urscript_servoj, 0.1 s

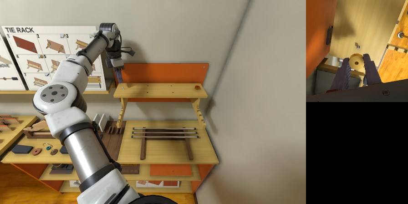R joints -48 110 83 58 -105 -105 -131, 834 180 419, 1 -1 -100, -89 -46 0, 25. Torso joints 685. Base. Head 0 39. Camera 255 0 731, 78 0 -63, 0 -100 0
servoj([-0.8442, 1.9195, 1.4536, 1.0209, -1.8273, -1.8368, -2.2855])
rq_move(196)
set_torso([0.685])
set_base([0.000, 0.000, 0.0000])
set_head([0.0002, 0.6822])

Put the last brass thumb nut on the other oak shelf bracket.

servoj([-0.8491, 1.9135, 1.4566, 1.0434, -1.8204, -1.8277, -2.2987])
rq_move(255)
set_base([0.000, 0.000, -0.0001])
